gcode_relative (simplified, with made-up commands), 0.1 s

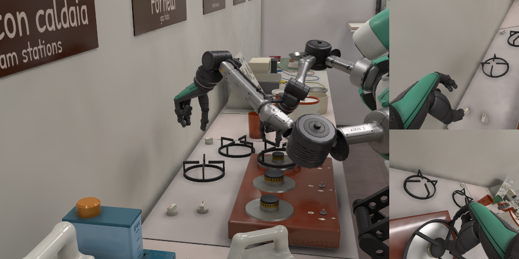R 445 -132 129, 0 0 -100, 72 -70 0, 35, tips 14 12 124, 14 79 125, 6 45 63, -10 43 56, -22 42 51. L 640 148 264, 0 -1 -100, -87 50 -1, 51, tips 15 -14 125, 24 -80 126, 6 -80 126, -10 -40 66, -21 -39 60. Base. Camera 327 1400 644, 23 -93 -29, -97 -23 -3

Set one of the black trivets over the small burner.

T1 G91 G1 X0.5 Y0.0 Z-0.6 A0.0 B0.0 C0.0 S19.4
T2 G91 G1 X0.0 Y0.0 Z0.0 A0.0 B0.0 C0.0 S51.9
